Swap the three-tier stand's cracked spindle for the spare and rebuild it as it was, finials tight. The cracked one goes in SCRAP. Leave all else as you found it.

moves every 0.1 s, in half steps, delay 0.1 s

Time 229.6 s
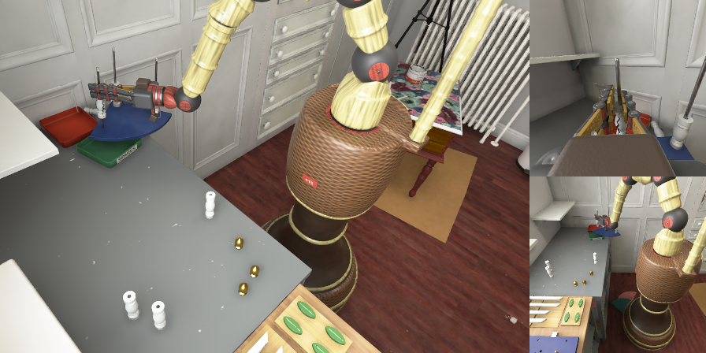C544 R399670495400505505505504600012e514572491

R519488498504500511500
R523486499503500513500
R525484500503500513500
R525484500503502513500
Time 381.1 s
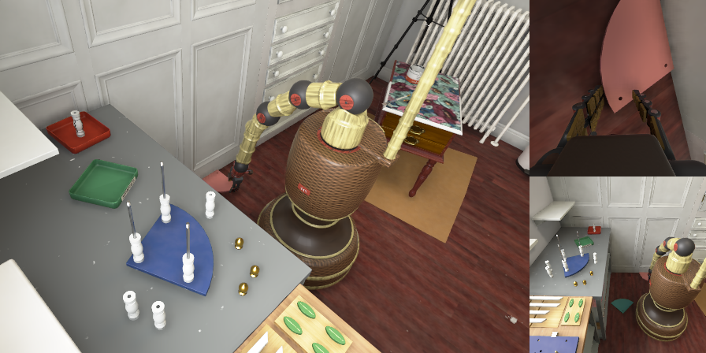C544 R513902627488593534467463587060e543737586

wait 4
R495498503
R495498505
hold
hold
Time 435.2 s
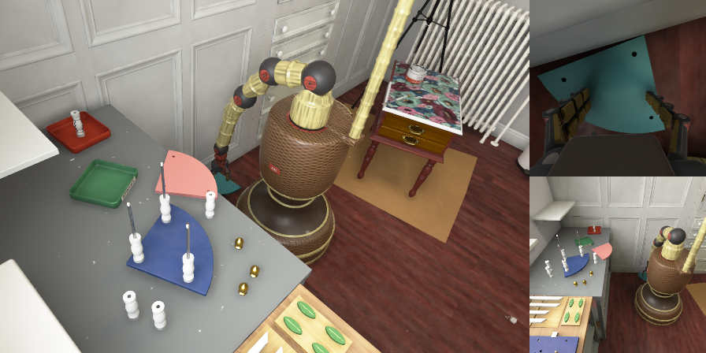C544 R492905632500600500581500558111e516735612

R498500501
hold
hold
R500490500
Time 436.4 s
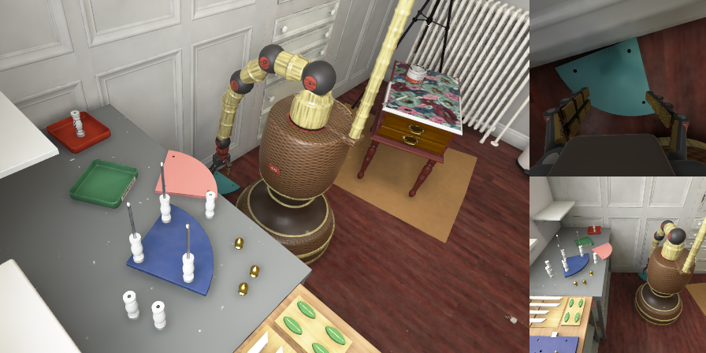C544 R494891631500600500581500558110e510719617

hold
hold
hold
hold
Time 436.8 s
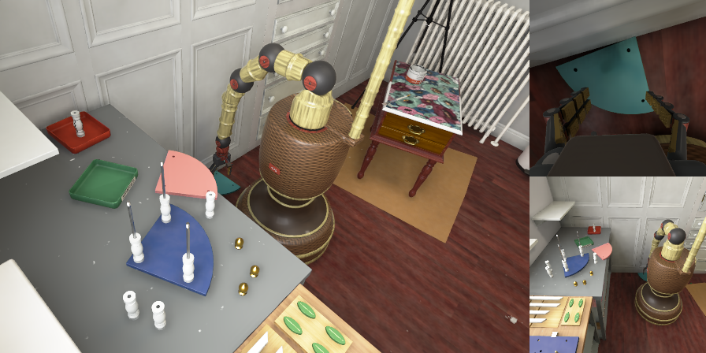C544 R494890630500600500581500558110e510718617

hold
R498498501
hold
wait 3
B500508500
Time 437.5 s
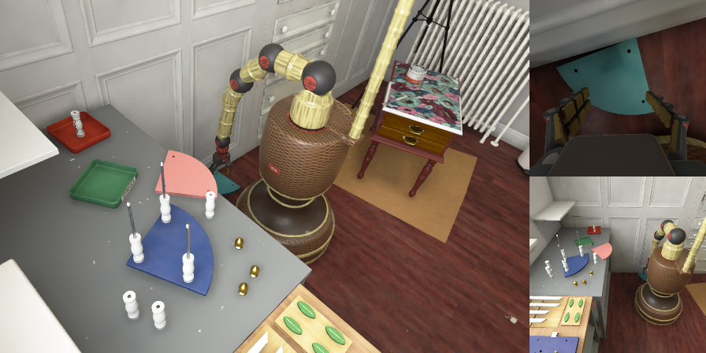C544 R493890631500600500581500558110e510718617

B501522500
B502538500
B503551500
B503559500
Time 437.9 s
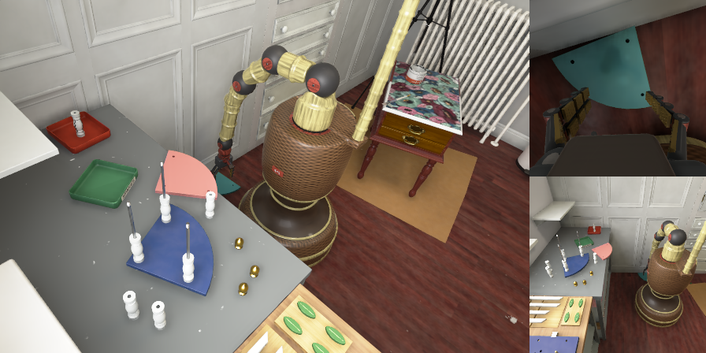C544 R499890625500600500581500558110e515718612

B504563500
B504560500
B503554500
B502542500
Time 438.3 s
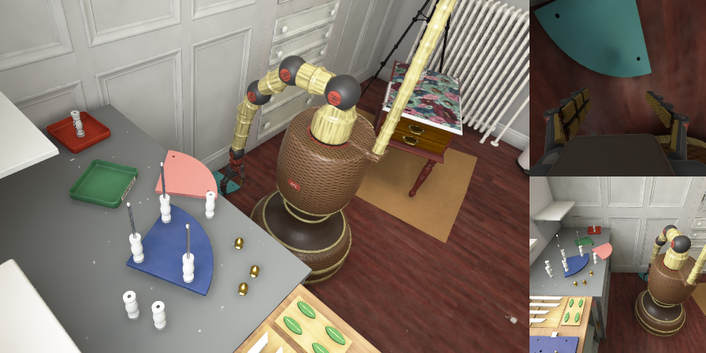C544 R513890610500600500581500558110e532718595

B501527500
hold
hold
hold
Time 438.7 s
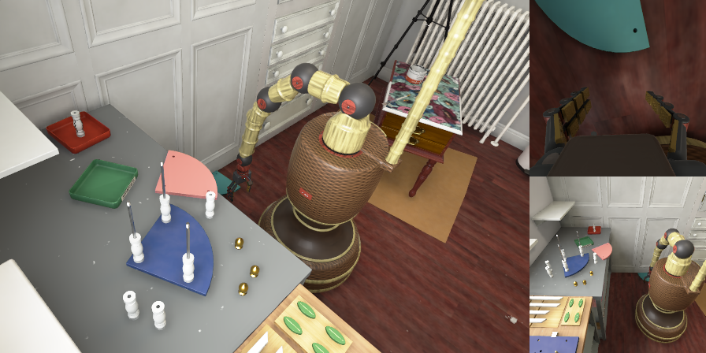C544 R524890599500600500581500558110e540718586

hold
hold
hold
hold
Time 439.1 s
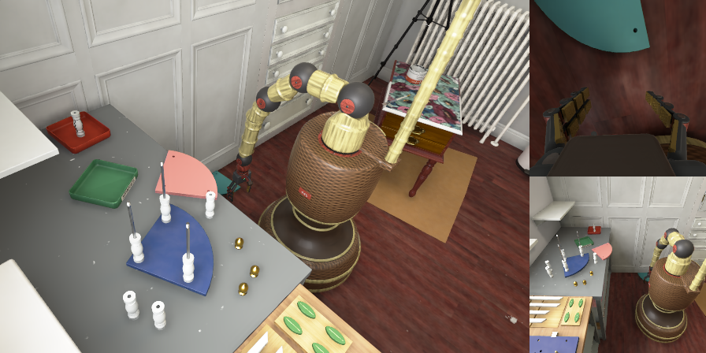C544 R524890599500600500581500558110e540718586

R499498504501490502460
R496498507503478503460
R492498515507460506460
R487498521510442509500
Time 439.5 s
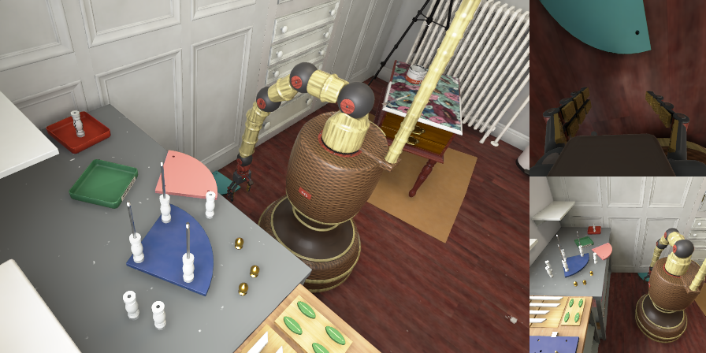C544 R523890600499600501577500564110e540718586

R486500525514426510460
R485502529519418509460e511510505
R485502529519418507465e514512503
R487500528521422505500e510512500
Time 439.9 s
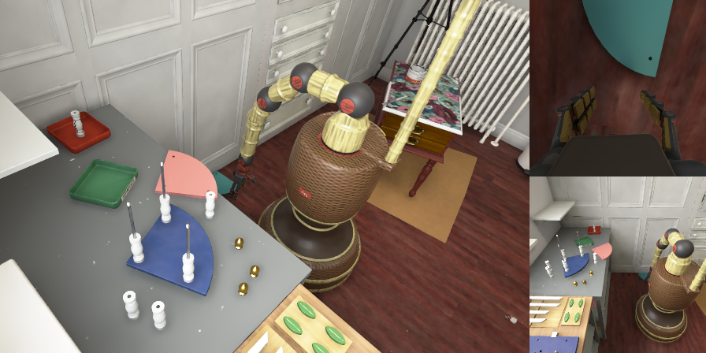C544 R520891605491599507539497592086e542719587

R485500529524422504500e511512498
R485500529526418502500e513514499
R482500531529416499500
R485500529532418497500
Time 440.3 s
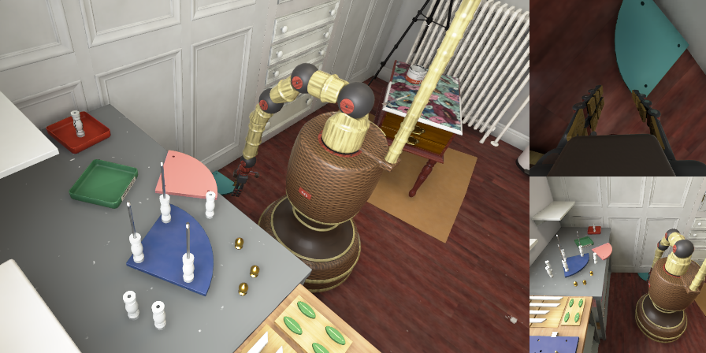C544 R517892611482597515486482597060e544721588

R485500527530428497500
R489500520525442498500
R492498515519458498500
R496496509513472497500
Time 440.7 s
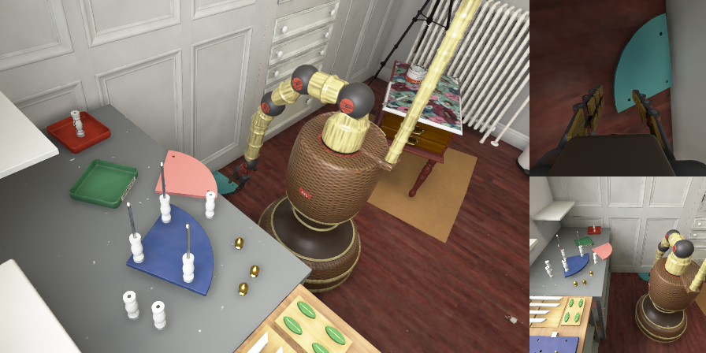C544 R515892616475594522444467576060e546724587

R496496507507486498500
hold
hold
hold
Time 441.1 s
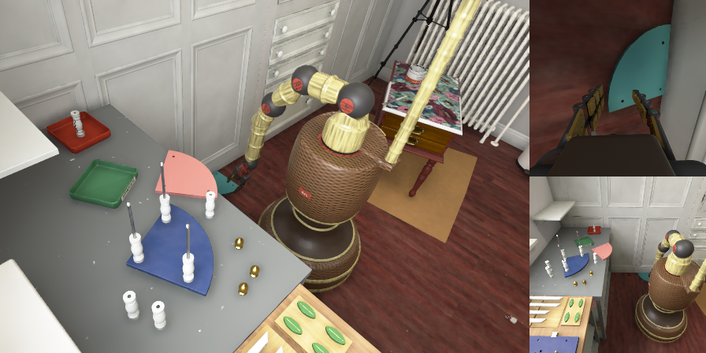C544 R514892617473593525431463563060e547725587

hold
hold
R500496498
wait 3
R502498500500502502500
R502500500500506502500
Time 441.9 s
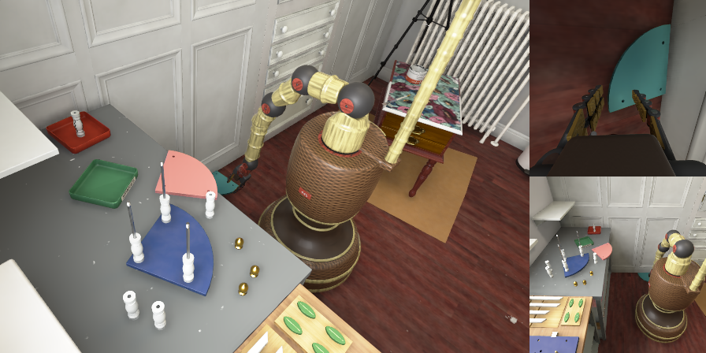C544 R514892617473593525432463563060e547725587

R503502503500510500500
R503504505500514500500
R506506508500520500500
R508508508500526500500
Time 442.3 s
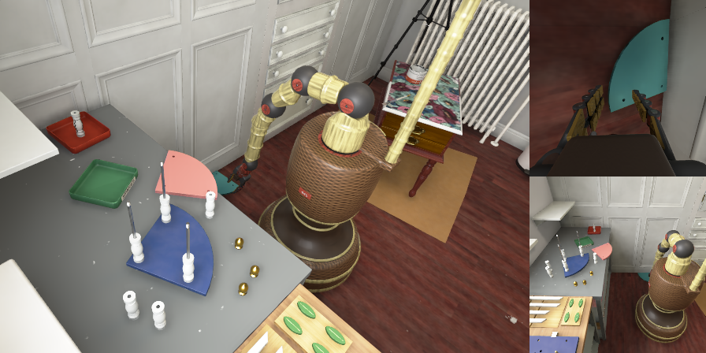C544 R514893618474593527436463567060e547726586

R507508512500528500500
R507510514500530500500
R510512511500530500500
R505508512502528500500
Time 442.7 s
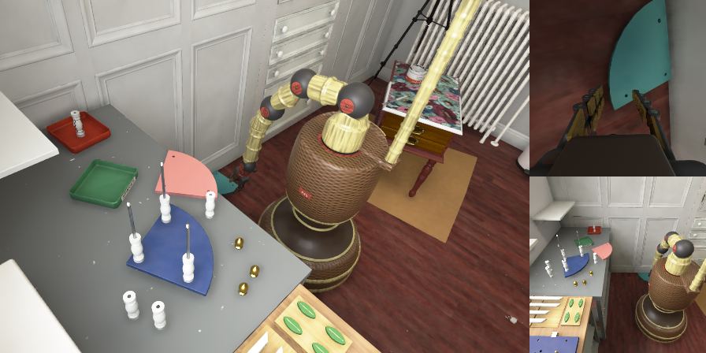C544 R516896620480593531449463578060e546728585

R506506508500524500500
R504504507500518500500
R503502505500514502500
R503500503
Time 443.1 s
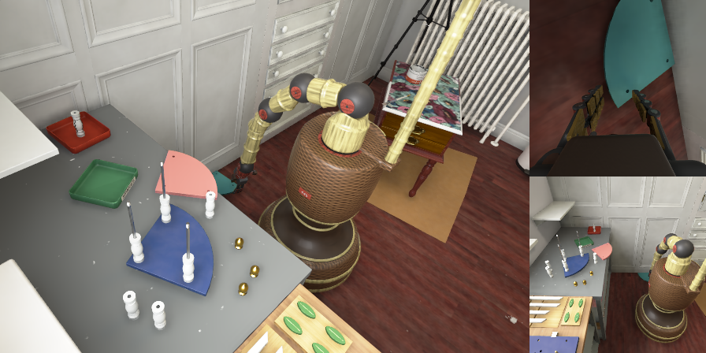C544 R517898622486593534463463585060e544731584

R502498500500504500500
hold
R500496502
hold
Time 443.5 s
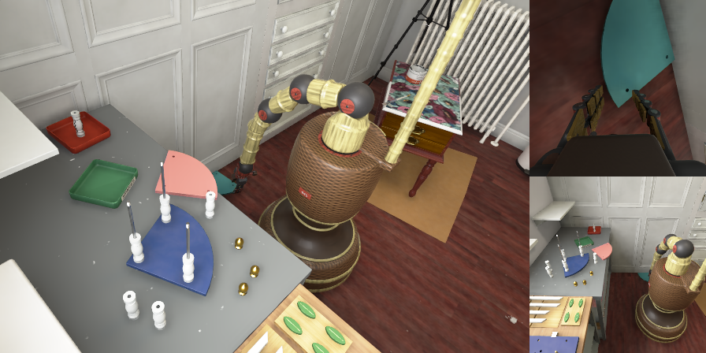C544 R517898622487593535467463587060e544731584

hold
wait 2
R503498503
R505498503500496500500
R509500506
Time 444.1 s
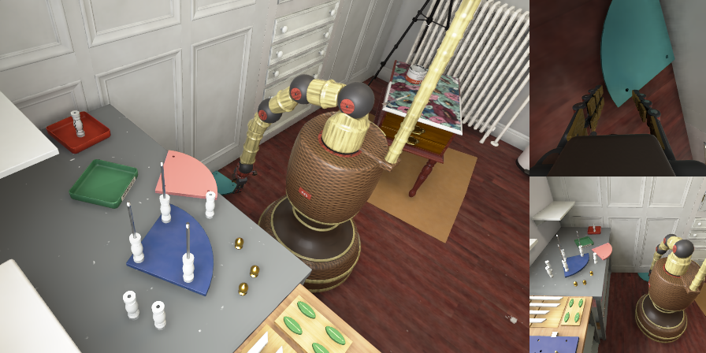C544 R518898623487593535467463587060e544731585

R508500508502494500500
R510502509502492500500
R512502509500492500500
R512504511500494500500
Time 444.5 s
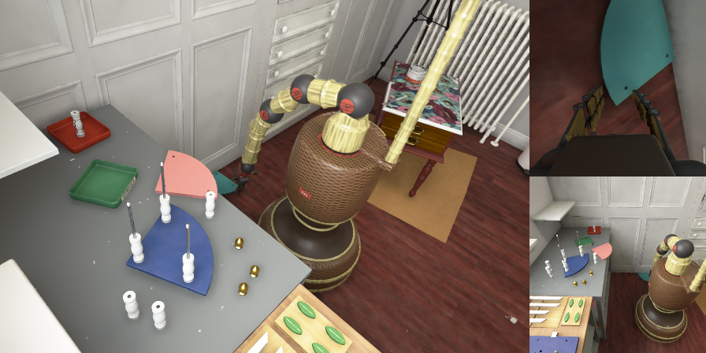C544 R519899624485593535463462585060e546732586

R504508509500496500500
R497512503
R493510504
R490504506
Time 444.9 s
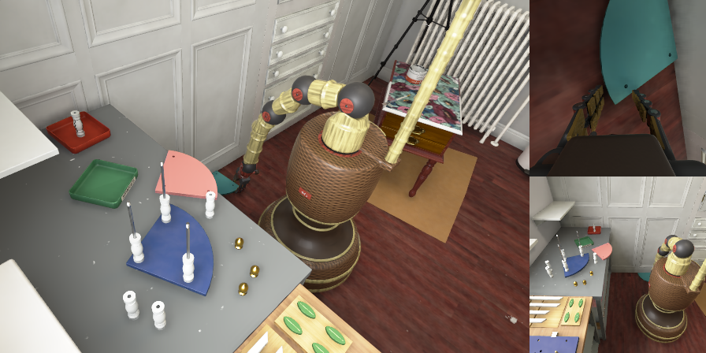C544 R520901626484593534460463584060e549735586

R488500505500502500500
R485498503501506502500
R485498494501508502500
R481498493501510502500
